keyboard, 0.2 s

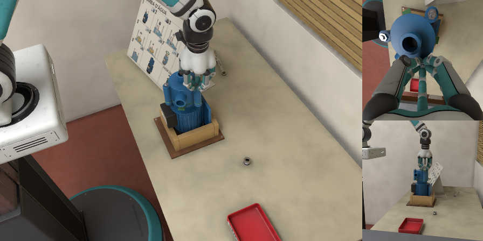R -9 697 690, -6 100 4, 92 7 -39, 11, tips 0 -14 147, 14 -4 147, 8 11 147, -8 10 147, -12 -4 147. Base. Camera 973, -6 78 62, 100 8 0

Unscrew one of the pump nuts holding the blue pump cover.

> s1 i2 q23 l1 x11 thumb 0 1 0
